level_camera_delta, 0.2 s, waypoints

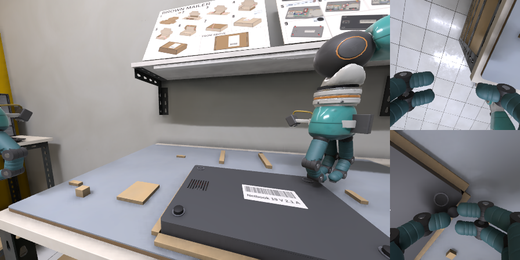R 259 136 245, 0 100 0, 92 0 40, 5, tips 0 -14 129, 12 11 131, -12 7 130. L -382 123 223, 0 100 0, 100 0 1, 47, tips 0 32 129, 12 -31 131, -12 -31 130. Base. Head 0 8. Camera 976, 0 14 99, 100 0 0

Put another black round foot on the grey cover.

R482501505500515501498t500502499i500498499m500500500 L500500500500500500501t500500500i500499500m500500501 B500500500
